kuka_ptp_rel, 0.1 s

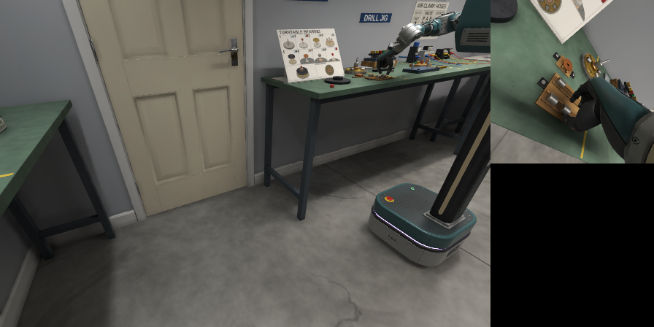R joints 81 27 -98 124 41 -103 91, 448 -26 889, 0 -26 -96, 100 -1 0, 17, tips 15 25 124, 15 69 125, 6 43 73, -10 40 66, -21 39 59. Torso joints 664. Base. Camera -437 1315 1100, 78 -38 -50, -45 -89 -2

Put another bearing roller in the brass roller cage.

PTP_REL {A1 -0.25, A2 0.10, A3 -0.23, A4 0.01, A5 -0.37, A6 0.15, A7 0.07}
GRIP(16.7)
